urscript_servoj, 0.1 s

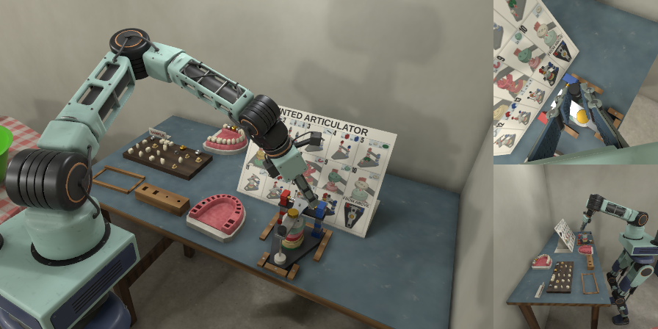R joints -20 69 -87 121 101 61 -63, 438 -363 1006, 35 -36 -87, -71 -70 0, 20. Torso joints 416. Base. Camera -273 -560 1586, 73 39 -56, 47 -88 1
servoj([-0.3417, 1.2063, -1.5153, 2.1053, 1.7545, 1.0591, -1.1071])
rq_move(217)
set_torso([0.416])
set_base([0.000, 0.000, 0.0000])

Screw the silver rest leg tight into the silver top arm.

servoj([-0.3526, 1.1823, -1.4769, 2.2419, 2.0001, 1.1441, -1.5347])
rq_move(224)
